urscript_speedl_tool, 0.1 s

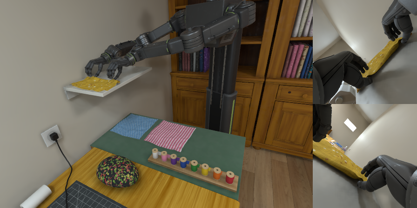R -373 250 905, -36 83 -43, -53 -56 -64, 20, tips 13 23 105, 18 55 105, 3 56 105, -10 56 102, -24 57 92. L -248 249 837, -42 83 -36, 63 56 54, 20, tips 12 -23 104, 18 -56 105, 3 -55 105, -11 -56 102, -23 -58 91. Base. Camera 673, -4 45 89, 100 9 0

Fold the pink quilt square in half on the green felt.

speedl(in_tool([-0.002, -0.005, -0.052, 0.21, -0.01, 0.00]), a=5) # right
rq_move(191) # right
set_thumb([0.000, 0.000, 0.000]) # right
set_index([0.000, 0.000, 0.000]) # right
set_middle([0.000, 0.000, 0.000]) # right
set_ring([0.000, 0.000, 0.000]) # right
set_little([0.000, 0.000, 0.000]) # right
speedl(in_tool([-0.007, 0.001, -0.057, -0.12, 0.08, 0.03]), a=5) # left
rq_move(191) # left
set_thumb([0.000, 0.000, 0.000]) # left
set_index([0.000, 0.000, 0.000]) # left
set_middle([0.000, 0.000, 0.000]) # left
set_ring([0.000, 0.000, 0.000]) # left
set_little([0.000, 0.000, 0.000]) # left
set_base([0.000, 0.000, 0.00])
